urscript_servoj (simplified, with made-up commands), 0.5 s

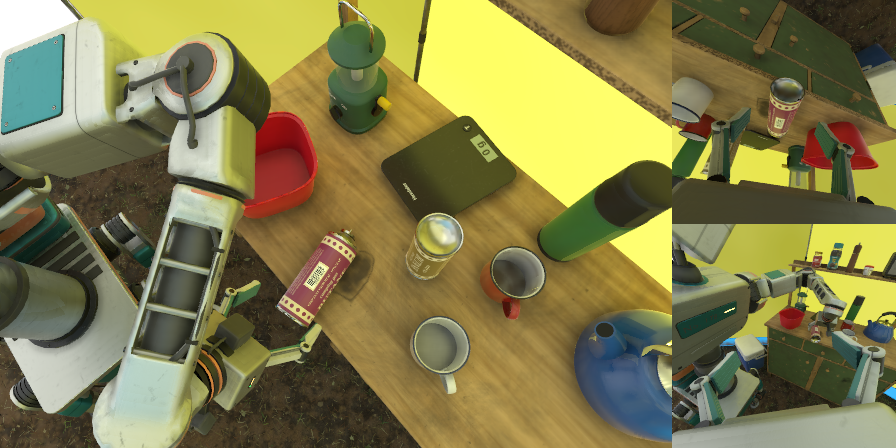R joints 77 27 -20 100 -90 114 -87, 467 -99 383, -37 88 -29, 84 45 29, 144. L joints 124 53 -114 113 -151 147 -80, 496 445 111, -14 56 -82, -97 -24 0, 108. Torso joints 189. Camera 637 492 741, -29 17 -94, 66 75 -7
right: servoj([1.3364, 0.4693, -0.3462, 1.7430, -1.5766, 1.9970, -1.5102])
right: rq_move(0)
left: servoj([2.1718, 0.9181, -1.9886, 1.9743, -2.6399, 2.5674, -1.3970])
left: rq_move(63)
set_torso([0.189])

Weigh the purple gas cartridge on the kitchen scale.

right: servoj([1.3370, 0.4689, -0.3454, 1.7442, -1.5762, 1.9968, -1.5091])
left: servoj([2.1042, 1.0251, -2.1113, 1.9845, -2.6060, 2.3075, -1.2475])
